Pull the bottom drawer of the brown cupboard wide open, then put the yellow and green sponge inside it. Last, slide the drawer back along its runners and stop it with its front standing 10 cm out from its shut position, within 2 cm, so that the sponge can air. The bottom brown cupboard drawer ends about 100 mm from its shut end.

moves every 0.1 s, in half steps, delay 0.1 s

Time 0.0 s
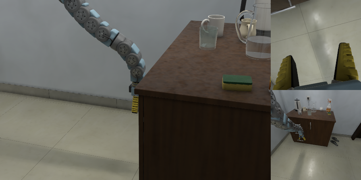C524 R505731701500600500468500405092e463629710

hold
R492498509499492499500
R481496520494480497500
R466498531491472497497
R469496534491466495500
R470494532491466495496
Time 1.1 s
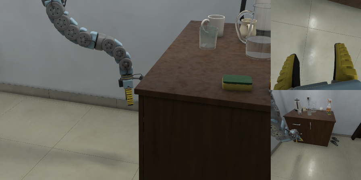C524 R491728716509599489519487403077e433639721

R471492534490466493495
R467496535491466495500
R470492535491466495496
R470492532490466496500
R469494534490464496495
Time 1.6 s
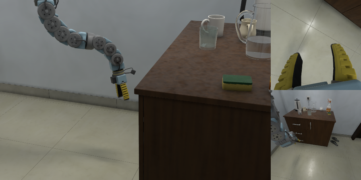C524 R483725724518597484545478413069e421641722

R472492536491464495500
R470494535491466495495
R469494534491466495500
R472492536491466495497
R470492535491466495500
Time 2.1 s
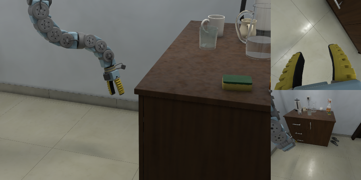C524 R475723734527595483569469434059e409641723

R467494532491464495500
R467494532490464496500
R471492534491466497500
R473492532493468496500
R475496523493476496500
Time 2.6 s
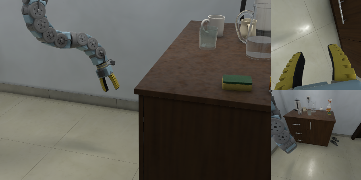C524 R466720744537592486585461465058e398641721

R488498510497488497500
hold
hold
R500502500
hold
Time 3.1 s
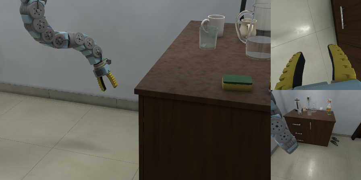C524 R464720745539591487586459470058e397641721

R500500500
R500504500
R500514500e504514498
R500526500e504528496
R500536500e501538499
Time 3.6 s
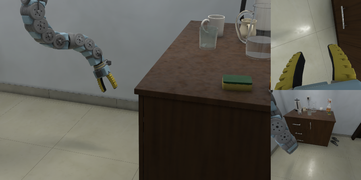C524 R464723745539591487586459470058e397642721

R500546500e501542501
R500550500e502544504
R500544500e501542501
R499538501e500540500
R501538501e501540501
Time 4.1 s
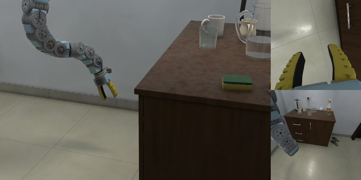C524 R464735745539591487586459470058e398653721

R501538501e501540501
R501538501e500540500
R500540500e500540500
R499540499e500540500
R500538500e500540500
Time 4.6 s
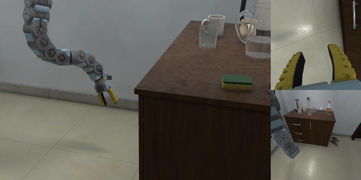C524 R464747745539591487586459470058e398666721

R500540500e501540501
R500536500e501538501
R500534500e500536500
R500536500e501538499
R500538500e501540501
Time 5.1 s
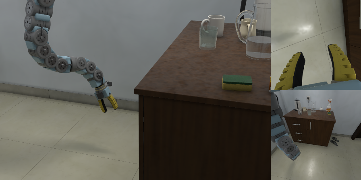C524 R464758745539591487586459470058e398677721

R500538500e501540501
R500538500e501538501
R500532500e500536500
R500522500e500534497
R500512500e500520497
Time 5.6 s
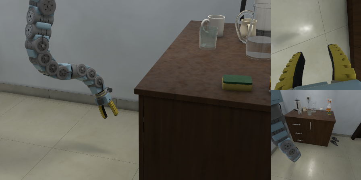C524 R464766745539591487586459470058e398685721

hold
hold
hold
hold
hold
B504500500
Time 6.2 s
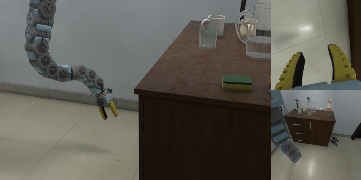C524 R464767745539591487586459470058e397688720

B514500500
B527500500
B538500500
B548500500
B556500500
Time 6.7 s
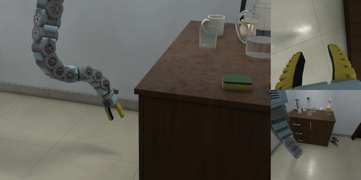C524 R479767740539591487586459470058e412688715

B561500500
B563500500
B563500500
B560500500
B555500500
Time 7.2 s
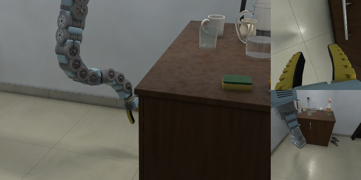C524 R509767730539591487586459470058e438688706

B547500500
B537500500
B526500500
B513500500
hold
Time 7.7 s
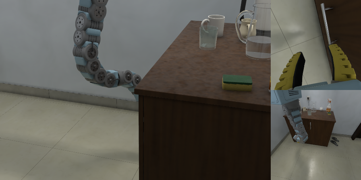C524 R529767723539591487586459470058e461688698

hold
hold
hold
hold
hold
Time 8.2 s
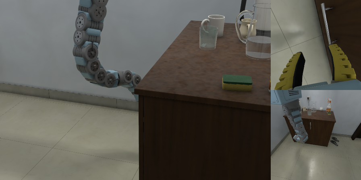C524 R529767723539591487586459470058e462688698

hold
R524512489500500500465
R547524481
R564532478
R561540475
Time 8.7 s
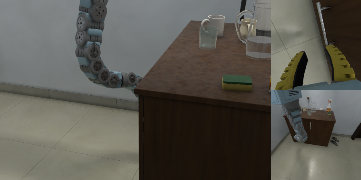C524 R537772720539591487586459470027e470689699

R556548475
R552554477
R542554484
R529550489
R520542494
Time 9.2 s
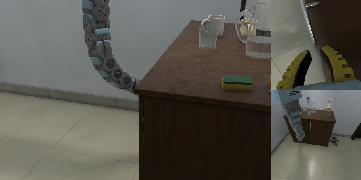C524 R551787714539591487586459470025e485692704

R513536495
R513528498
R508524497
R504514498
R500504500499500501500
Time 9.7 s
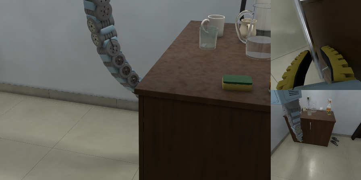C524 R554794714539591487586459470024e492692710

hold
R500500500500500500475
hold
hold
hold
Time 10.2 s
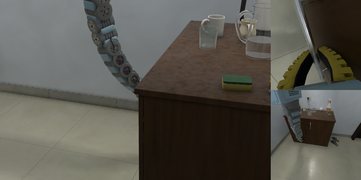C524 R554794714539591487586459470003e493692710

hold
hold
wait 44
R492500503
R478500506
R454502514
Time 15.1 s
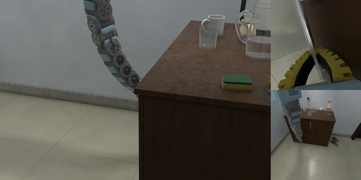C524 R553794714539591487586459471000e491692710

R422502525
R389504536
R370506543
R377508541
R389504536
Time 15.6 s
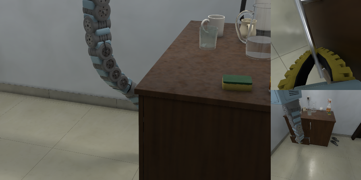C524 R531794721538591487587460470000e469695708

R394504535
R388504538
R384504539
R383504541e428494512
R384504539
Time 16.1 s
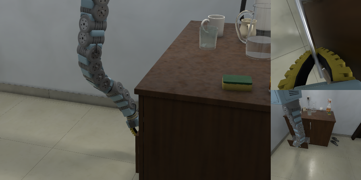C524 R504794730539591487586459470000e448694710

R385504538
R385504538
R384502539
R381502539
R383502541
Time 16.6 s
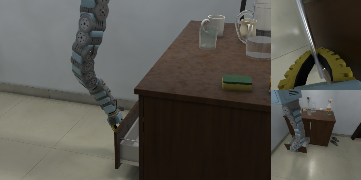C524 R476794740539591486586459471000e431691716

R387502539
R394502538
R406500533
R420500527
R438500522
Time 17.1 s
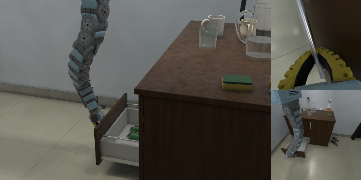C524 R450794749539591487586458470000e423688725

R458500516
R475500509500500503524
hold
hold
hold
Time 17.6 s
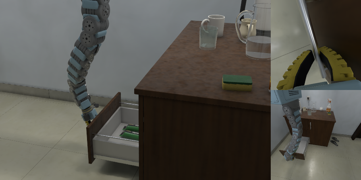C524 R442794752538591487587460470025e422688728

hold
hold
hold
hold
R487472505
R475442509497502500500
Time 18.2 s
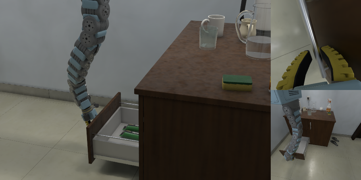C524 R442794751538591487587460471025e422688728

R462420503493510502500
R462406503487516502500
R466400490480520501500
R472400477479524499500
R481406455476528497500
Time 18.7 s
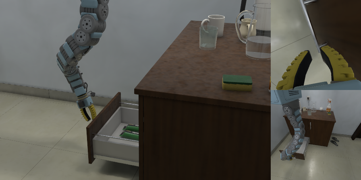C524 R433769751532591474584460464025e405670726

R494414437473528494500
R509426426473526491500
R524440416474526490503
R538452410476526491500
R548462408478522491507
